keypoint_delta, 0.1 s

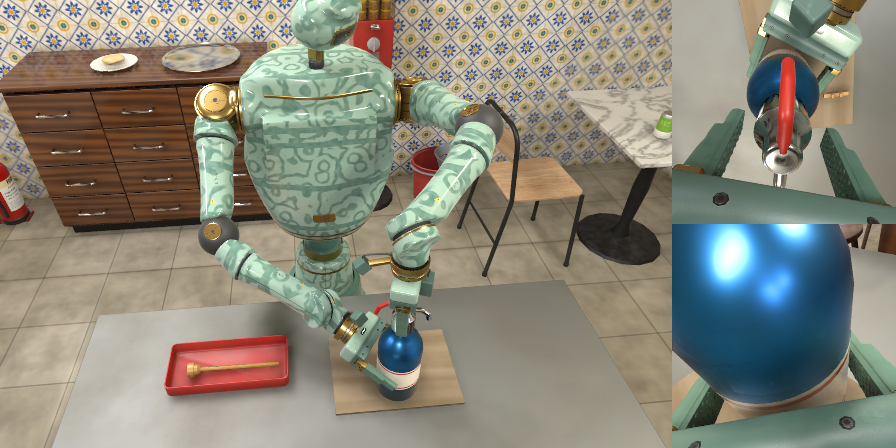R 125 912 627, 81 38 -45, -49 0 -87, 91. L 124 749 631, 2 100 0, 27 -1 96, 68. Base. Camera 991, -1 64 77, 100 1 0

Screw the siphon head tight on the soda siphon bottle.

R500500500495501491505500509 L501512501497500499498499499
